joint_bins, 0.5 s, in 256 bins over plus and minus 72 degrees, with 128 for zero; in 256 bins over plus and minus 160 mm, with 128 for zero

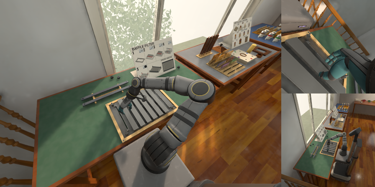R joints 84 56 83 123 -23 55 -81, 365 17 54, 0 0 -100, -4 100 0, 35, tips 14 15 105, 18 62 105, 3 63 105. Torso joints 483. Base. Camera 6 119 652, 56 -33 -76, -51 -86 0

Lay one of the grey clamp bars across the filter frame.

129 128 129 128 129 129 128 112 128 128 128 128 130 128 128 128 128 128 128 128 128
